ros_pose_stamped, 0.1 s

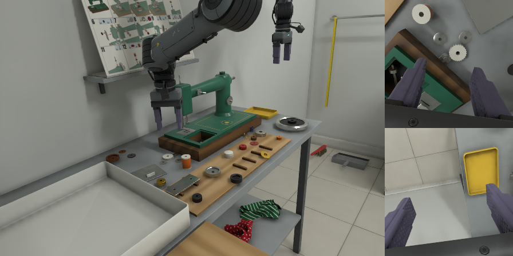R 159 -365 255, 0 0 -100, 0 100 0, 94. L 223 303 130, 0 0 -100, 81 59 0, 58. Base. Camera -430 854 449, 66 -66 -36, -73 -68 -7
right_pose: {position: {x: 0.1588, y: -0.3648, z: 0.2546}, orientation: {x: 0.001, y: -1.000, z: -0.001, w: 0.001}}
right_gripper: {position: 0.0940}
left_pose: {position: {x: 0.2234, y: 0.3027, z: 0.1300}, orientation: {x: 0.454, y: 0.891, z: 0.000, w: 0.002}}
left_gripper: {position: 0.0584}
base: {forward: 0.0000, left: 0.0000, turn_left: 0.000}

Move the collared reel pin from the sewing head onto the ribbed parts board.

right_pose: {position: {x: 0.1588, y: -0.3647, z: 0.2546}, orientation: {x: 0.001, y: -1.000, z: -0.001, w: 0.001}}
left_pose: {position: {x: 0.2002, y: 0.2591, z: 0.1245}, orientation: {x: 0.427, y: 0.904, z: 0.000, w: 0.002}}
left_gripper: {position: 0.0440}
base: {forward: -0.0001, left: 0.0001, turn_left: 0.000}
